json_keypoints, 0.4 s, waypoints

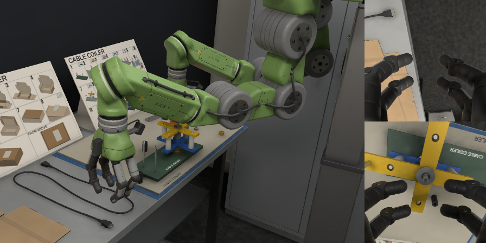R 434 18 141, 0 0 -100, -11 99 0, 44, tips 18 -29 132, 18 31 131, -18 27 130, -18 -27 130. L 336 565 202, 1 0 -100, -96 28 -1, 35, tips 18 25 147, 18 -25 147, -18 -25 147, -18 25 147. Base. Camera -95 1259 737, 34 -85 -41, -91 -40 7
{"right": {"points": [433.4, 17.1, 260.8, 437.3, -14.1, 140.7, 430.3, 49.1, 140.9], "thumb": [18.3, -29.0, 131.7], "index": [18.4, 30.6, 130.7], "middle": [-18.4, 27.4, 130.2], "ring": [-18.4, -27.4, 130.1]}, "left": {"points": [335.1, 565.4, 322.4, 309.7, 573.1, 202.2, 362.2, 557.5, 202.6], "thumb": [18.2, 25.5, 146.7], "index": [18.4, -25.3, 146.7], "middle": [-18.4, -24.8, 146.6], "ring": [-18.4, 24.9, 146.5]}, "base": [0.0, 0.0, 0.000]}

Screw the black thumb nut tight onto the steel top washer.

{"right": {"points": [434.2, 16.9, 270.1, 437.6, -13.3, 150.1, 430.9, 47.4, 150.2], "thumb": [18.3, -28.5, 131.7], "index": [18.4, 29.4, 131.4], "middle": [-18.4, 27.7, 129.9], "ring": [-18.4, -28.0, 130.1]}, "left": {"points": [335.0, 564.7, 322.7, 309.3, 573.0, 202.5, 362.2, 557.2, 202.8], "thumb": [18.1, 25.3, 146.6], "index": [18.4, -24.8, 147.2], "middle": [-18.4, -24.2, 146.5], "ring": [-18.4, 24.4, 146.7]}, "base": [-0.4, 0.0, 0.000]}
